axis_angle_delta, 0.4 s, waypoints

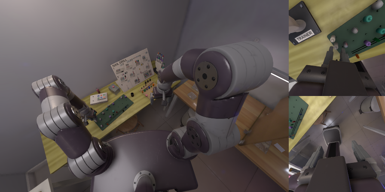R 316 -149 1115, 0 0 -100, 0 -100 0, 94. L 371 357 852, 0 0 -100, -9 -100 0, 25. Base. Camera 11 -8 1674, 54 -8 -84, -14 -99 0

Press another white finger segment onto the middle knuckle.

right position: 0.0 0.0 0.0
left position: 0.1 0.1 -0.3; rotation: -0.54 0.84 0.01 0.1
base: 0.0 0.0 0.0
